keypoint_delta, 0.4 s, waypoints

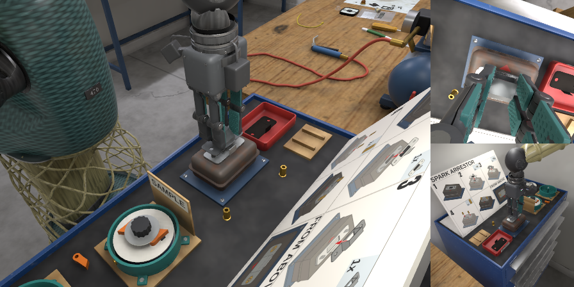R -10 337 415, 1 100 1, 66 -1 75, 29. Camera 438, -4 67 74, 100 5 0

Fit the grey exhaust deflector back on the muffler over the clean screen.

R502508499518499521481500477
